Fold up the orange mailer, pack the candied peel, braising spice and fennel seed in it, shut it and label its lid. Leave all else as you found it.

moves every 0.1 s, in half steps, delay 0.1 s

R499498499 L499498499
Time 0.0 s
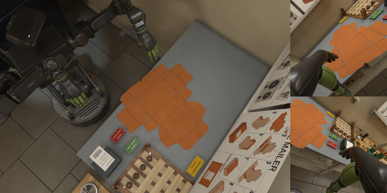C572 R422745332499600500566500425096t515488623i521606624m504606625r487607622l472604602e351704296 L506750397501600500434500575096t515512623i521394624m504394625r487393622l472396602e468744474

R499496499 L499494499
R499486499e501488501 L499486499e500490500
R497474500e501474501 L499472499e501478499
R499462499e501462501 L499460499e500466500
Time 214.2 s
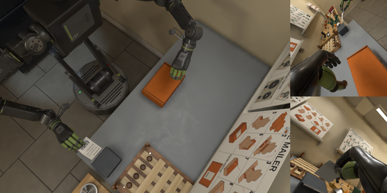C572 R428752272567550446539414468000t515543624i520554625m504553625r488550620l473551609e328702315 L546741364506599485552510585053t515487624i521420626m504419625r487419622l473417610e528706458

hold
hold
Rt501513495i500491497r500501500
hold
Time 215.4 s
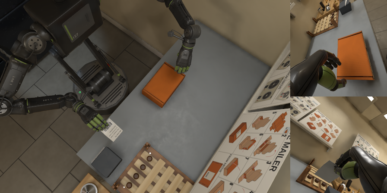C572 R457752297568550446540413470000t515543624i521553625m504553625r488551620l473551609e342723311 L552758383498599514518487597043t515482625i521425626m504425625r487424622l473422609e527708466

R594498584e599580506 L500502506503498500500
R594498584499498501500e606574514
R594498584e612566523
R593498582500498500500e612558531 L499496501
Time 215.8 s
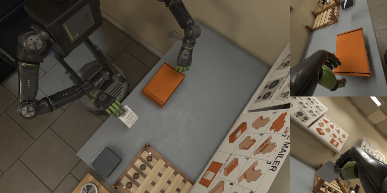C572 R478752315568550446541414471000t515543624i521553625m504553625r488551620l473551609e364740312 L553759385497599517516484597042t515482624i521425626m504425625r487424622l473422609e527708467

R593498582500498500500e612550539
R592498583499498501500e611540547
R592498583e612532552
R592498583499498499500e609522558
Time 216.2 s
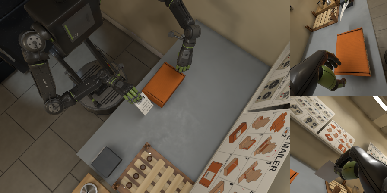C572 R499752333568550447542414472000t515543624i521553625m504553625r488551620l473551609e388751320 L553759385497599516516484597042t515482624i521425626m504425625r487424622l473422609e527708467

R592498583500498500500e604514564
R592496583500496500500e601504570
R592498583e597498574
R592498583e595486577
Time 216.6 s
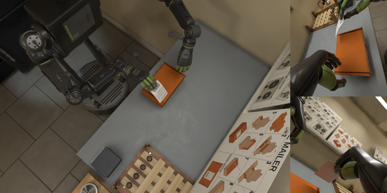C572 R519752351569550447543414473000t515543624i521553625m504553625r488551620l473551609e411754334 L553759385497599516516484597042t515482624i521425626m504425625r487424622l473422609e527708468

R570496563499498501500e575478557
R533496529e537484525
Re507496504
hold
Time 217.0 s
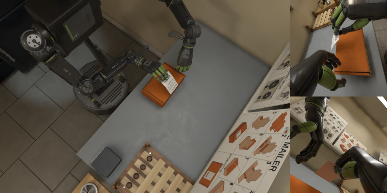C572 R532752362569550447543414474000t515543624i521553625m504553625r488551620l473551609e426751346 L553759386497599516516484597042t515482624i521425626m504425625r487424622l473422609e527708467

hold
hold
hold
R497498500
